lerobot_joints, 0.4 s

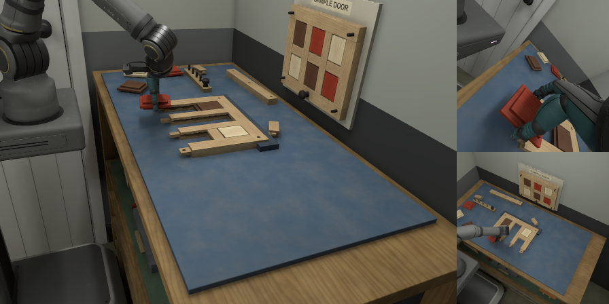R joints 57 17 24 114 31 69 -128, 367 -99 72, 1 2 -100, 19 98 2, 69, tips 13 0 105, 17 82 106, 4 80 105. Torso joints 525. Base. Camera 143 -1070 482, 37 79 -49, 92 -39 6
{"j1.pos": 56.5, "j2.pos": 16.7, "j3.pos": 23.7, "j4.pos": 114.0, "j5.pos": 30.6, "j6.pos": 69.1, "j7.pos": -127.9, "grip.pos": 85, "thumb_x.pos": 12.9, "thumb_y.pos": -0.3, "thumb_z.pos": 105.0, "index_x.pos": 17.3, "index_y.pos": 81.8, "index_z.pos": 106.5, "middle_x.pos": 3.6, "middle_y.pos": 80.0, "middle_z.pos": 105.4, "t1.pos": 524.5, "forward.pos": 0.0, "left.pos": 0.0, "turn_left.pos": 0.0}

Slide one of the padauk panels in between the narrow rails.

{"j1.pos": 60.9, "j2.pos": 26.6, "j3.pos": 18.8, "j4.pos": 106.0, "j5.pos": 19.2, "j6.pos": 76.4, "j7.pos": -141.4, "grip.pos": 67, "thumb_x.pos": 13.0, "thumb_y.pos": 13.5, "thumb_z.pos": 105.2, "index_x.pos": 16.8, "index_y.pos": 76.6, "index_z.pos": 107.5, "middle_x.pos": 3.3, "middle_y.pos": 71.1, "middle_z.pos": 105.0, "t1.pos": 524.6, "forward.pos": -0.1, "left.pos": 0.1, "turn_left.pos": 0.0}
